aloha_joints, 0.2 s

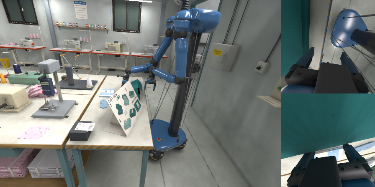R joints -25 21 61 1 -63 -161, 576 24 867, 29 16 -94, -13 98 13, 94. L joints -44 -19 117 -3 -95 -41, 263 52 907, 6 1 -100, -99 -9 -6, 90. Torso joints 816. Base. Camera 360 1358 1487, 0 -90 -44, -100 -3 7
[-0.775, -0.333, 2.036, -0.048, -1.662, -0.707, 0.96, -0.444, 0.370, 1.072, 0.019, -1.101, -2.809, 1.00, 0.816, 0.000, 0.000, 0.000]

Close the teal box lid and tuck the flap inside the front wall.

[-0.775, -0.333, 2.036, -0.048, -1.662, -0.708, 0.96, -0.446, 0.372, 1.067, 0.019, -1.098, -2.806, 1.00, 0.816, 0.000, 0.000, 0.000]
